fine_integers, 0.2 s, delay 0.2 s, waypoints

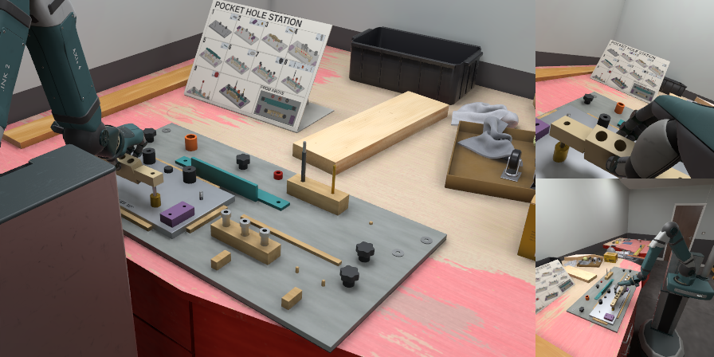R 305 -459 110, 42 -21 -88, 3 -97 25, 22, tips 15 28 124, 23 65 125, 6 65 125. Base. Camera -711 292 779, 55 -67 -50, -77 -64 1
30516,-45923,11000,28344,1188,6120,2186,1538,2831,12389,2265,6514,12541,601,6521,12471,0,0,0

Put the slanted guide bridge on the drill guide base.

30516,-45923,9500,28322,1043,6231,737,1832,5823,11194,2087,4809,11946,545,5102,11882,73,0,-9
